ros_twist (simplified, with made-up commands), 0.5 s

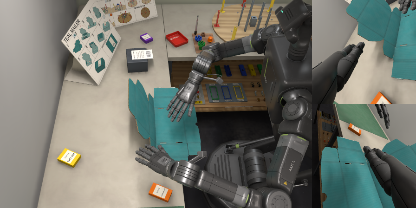R 437 38 853, 7 12 -99, 53 84 13, 30, tips 56 104 74, 27 144 97, 4 153 102, -18 145 97, -40 123 85. L 545 357 884, 12 -13 -98, -69 70 -17, 28, tips 56 -104 74, 27 -143 97, 4 -150 106, -17 -145 97, -39 -122 87. Base. Camera 555 945 1922, 1 -66 -75, -100 -5 2

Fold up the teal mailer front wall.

right_twist: {linear: {x: -0.011, y: -0.001, z: 0.005}, angular: {x: 0.00, y: -0.01, z: 0.00}}
right_gripper: {position: 0.029}
right_thumb: {thumb_x: 0.000, thumb_y: 0.000, thumb_z: 0.000}
right_index: {index_x: 0.000, index_y: 0.000, index_z: 0.000}
right_middle: {middle_x: 0.000, middle_y: 0.000, middle_z: 0.000}
right_ring: {ring_x: 0.000, ring_y: 0.000, ring_z: 0.000}
right_little: {little_x: 0.000, little_y: 0.000, little_z: 0.000}
left_twist: {linear: {x: -0.012, y: -0.001, z: 0.007}, angular: {x: 0.00, y: -0.01, z: 0.00}}
left_gripper: {position: 0.028}
left_thumb: {thumb_x: 0.000, thumb_y: 0.000, thumb_z: 0.000}
left_index: {index_x: 0.000, index_y: 0.000, index_z: 0.000}
left_middle: {middle_x: 0.000, middle_y: 0.000, middle_z: 0.000}
left_ring: {ring_x: 0.000, ring_y: 0.000, ring_z: 0.000}
left_little: {little_x: 0.000, little_y: 0.000, little_z: 0.000}
cmd_vel: {linear: {x: -0.115, y: -0.019}, angular: {z: 0.208}}
